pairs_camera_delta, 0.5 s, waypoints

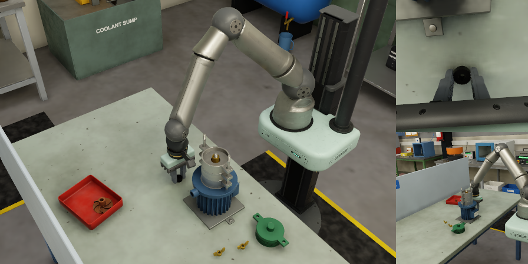R -68 160 1484, 0 75 66, -80 40 -45, 26. Base. Camera 1117, 1 -75 -66

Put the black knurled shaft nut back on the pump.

position x=+0 y=-41 z=-37 rotation rx=+0.0 ry=+0.0 rz=+0.1 grip=-26 | base forward=+0 left=+0 turn_left=+0.0
